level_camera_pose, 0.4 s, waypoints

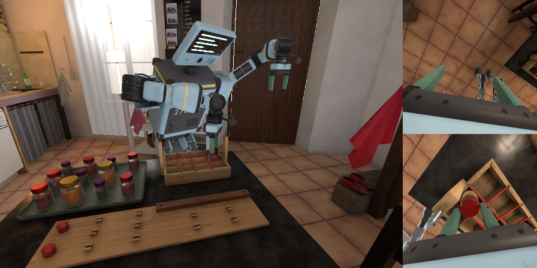R 53 331 742, -1 100 0, -30 0 -95, 47. L 420 93 1022, 0 100 0, -84 0 -55, 110. Base. Camera 1172, 0 33 94, 100 1 0
R513583435499600500470500405047 L605523505500600500416500445110 B500500500

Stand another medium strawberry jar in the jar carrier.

R495577438499600500469500405054 B501500500
